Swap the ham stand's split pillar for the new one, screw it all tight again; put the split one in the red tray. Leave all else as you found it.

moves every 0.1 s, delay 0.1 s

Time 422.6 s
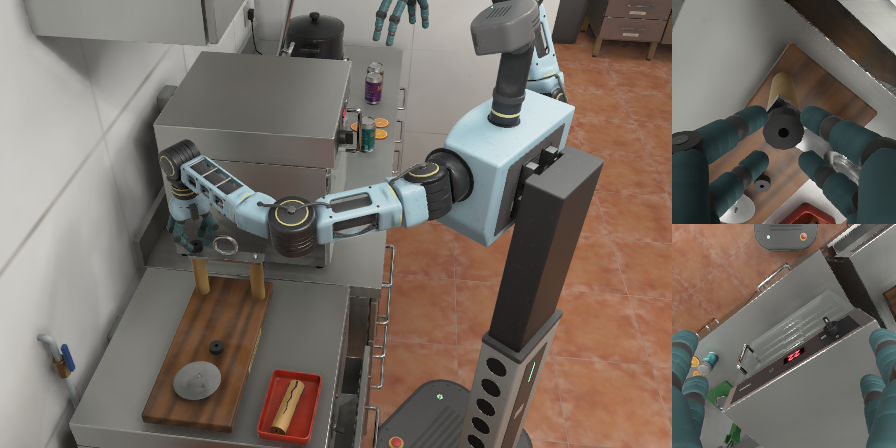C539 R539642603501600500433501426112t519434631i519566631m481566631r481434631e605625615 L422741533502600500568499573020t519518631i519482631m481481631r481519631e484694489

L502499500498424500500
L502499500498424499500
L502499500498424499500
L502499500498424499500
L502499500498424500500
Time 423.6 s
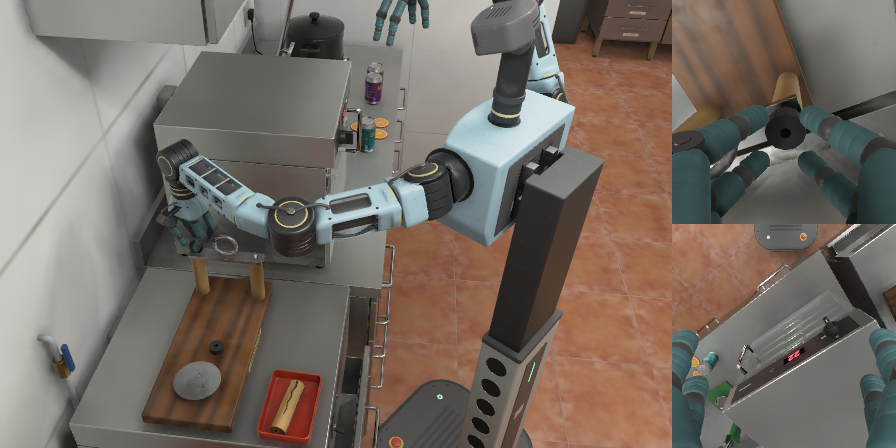C539 R539642603501600500433501426112t519434631i519566631m481566631r481434631e605625615 L422741533504600500405504530020t519518631i519482631m481482631r481518631e484695490

L502499500496424500500
L502499500496424500500e499499503
L502498500496424500500
L502498500496424500500
L502499500496424499500
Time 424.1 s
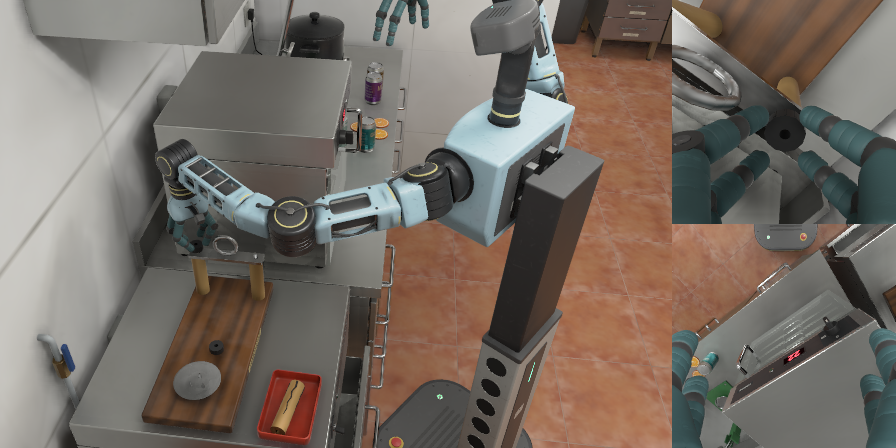C539 R539642603501600500433501426112t519434631i519566631m481566631r481434631e605625615 L422741533505600499427503432020t519518631i519482631m481482631r481518631e483695491

L502500500496425499500
L501503500496431499500
L501507500496439500500
L502510500497455500500
L502511500498469500500
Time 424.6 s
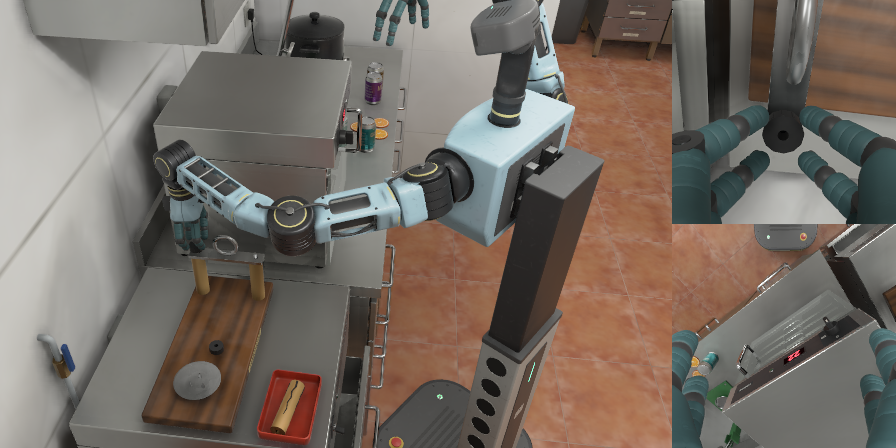C539 R539642603501600500433501426112t519434631i519566631m481566631r481434631e605625615 L422742533507600499514498401020t519518631i519482631m481482631r481518631e483696492

L502508500499483500500
hold
hold
hold
hold
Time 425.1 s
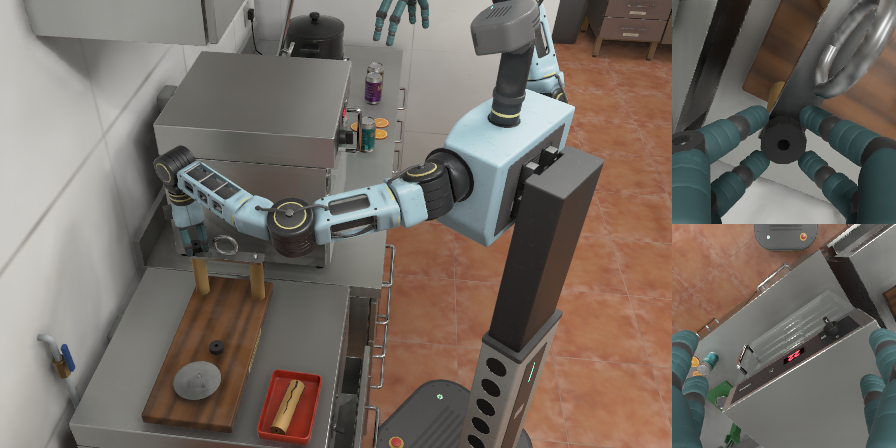C539 R539642603501600500433501426112t519434631i519566631m481566631r481434631e605625615 L422745533507600499535497406020t519518631i519482631m481482631r481518631e483697492

hold
hold
L503498500
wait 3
L502499500500501500500t500495500i500505500m500505500r500495500
hold
L502499500500503500500t500495500i500505500m500505500r500495500
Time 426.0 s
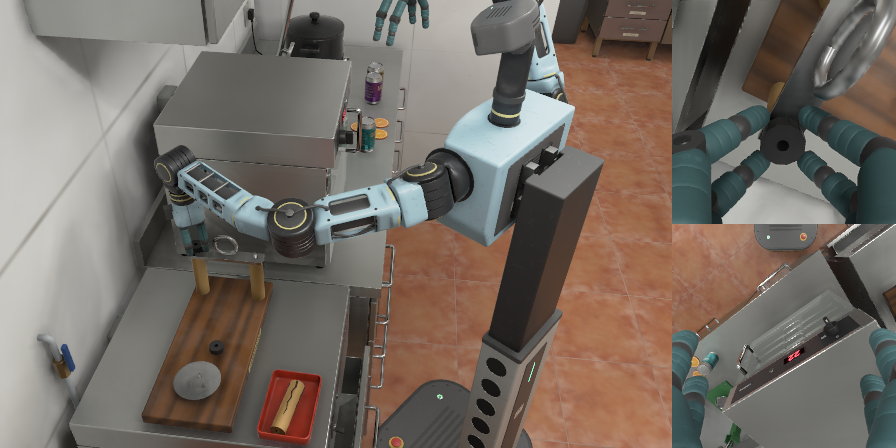C539 R539642603501600500433501426112t519434631i519566631m481566631r481434631e605625615 L423745533507600499534497406014t519515631i519485631m481484631r481516631e483697492

L502499500500507500500t500495500i500505500m500501500r500495500
L502499500501517500500t500495500i500505500r500495500
L502499500502530500500t500495500i500505500r500495500
L502499500503546500500t500499500i500501500m500502500r500499500
L502499500504560500500t500498498i500506497m500508497r500494497
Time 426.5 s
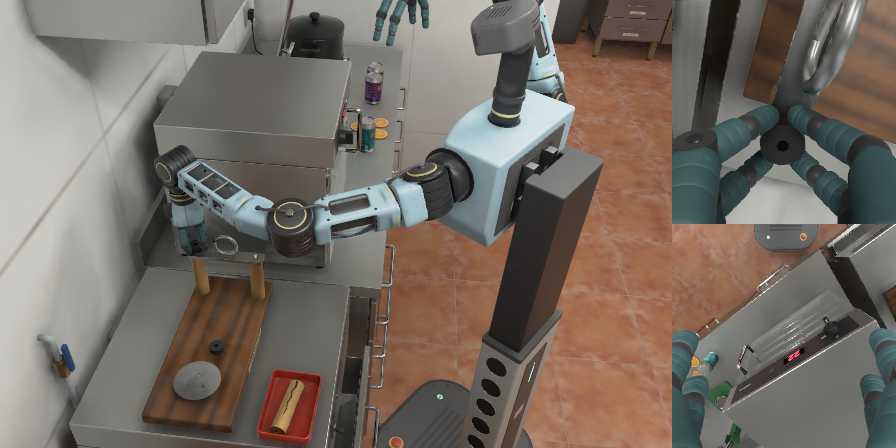C539 R539642602501600500433501426112t519434631i519566631m481566631r481434631e605625615 L423745533507600499506499400005t519510631i519489632m481485632r481512632e483697492

L502499500505569500500t500495497i500511495m500513495r500489495
L502499500505574499500t500492496i500514493m500515494r500486493
L502499500505575499500i500512494r500487494
L502499500505575500500i500511495m500512495
L502498500505575500500
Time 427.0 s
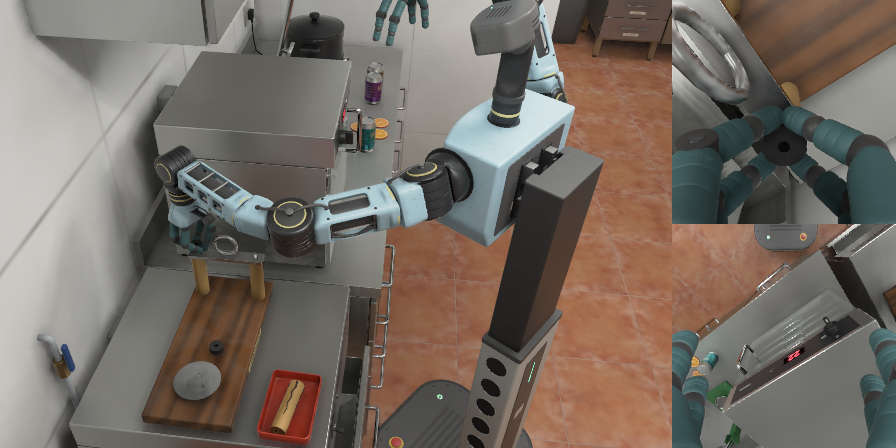C539 R539642603501600500433501426112t519434631i519566631m481566631r481434631e605625615 L423745533507600499420505440000t519506629i519492630m481488631r481511631e483697492

L502498500505575500500
L502498501505576499500
L502498501505576499500
L502498501505576499500
L503498501505575500500
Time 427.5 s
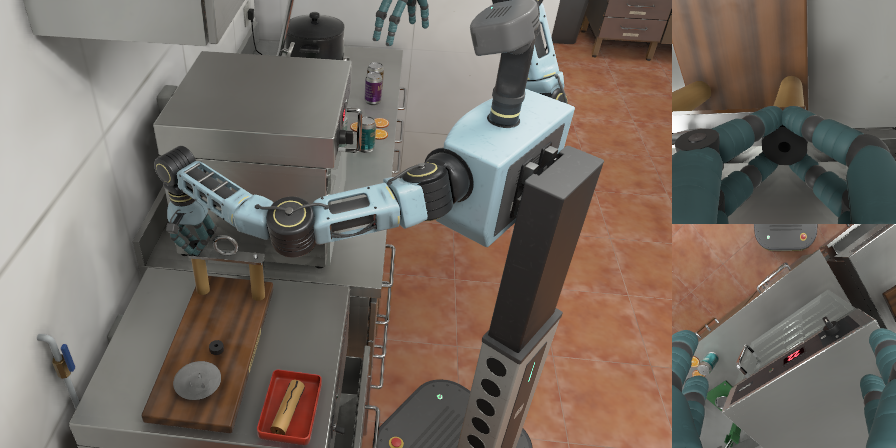C539 R539642602501600500433501426112t519434631i519566631m481566631r481434631e605625615 L422745533507600499409507540000t519506629i519492630m481488631r481511631e483696492

L503498501505575500500
L503498501505575499500
L503498501505575499500
L503498501505575499500
L503498500506576499500
